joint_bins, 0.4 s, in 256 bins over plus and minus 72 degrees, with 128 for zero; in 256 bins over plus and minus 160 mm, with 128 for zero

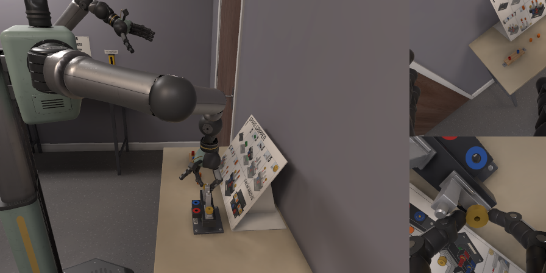R joints 86 59 -103 105 -73 -4 17, 476 -323 107, -1 4 -100, -48 88 4, 22, tips 0 -21 144, 23 93 137, 0 18 146, -23 94 136. L joints -38 83 86 131 -70 27 165, 449 308 527, 61 -56 -57, -79 -48 -38, 126, tips 0 76 145, 23 -74 147, 0 -74 147, -23 -74 147. Torso joints 862. Camera 77 -1025 657, 44 80 -41, 88 -47 3

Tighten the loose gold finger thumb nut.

130 126 125 127 128 130 87 52 128 126 128 128 128 128 128 129 128 128 129 127 128 128 128 128 128 128 128 255 128 128 128 128 128 128 128 128 128 128 128 128 129
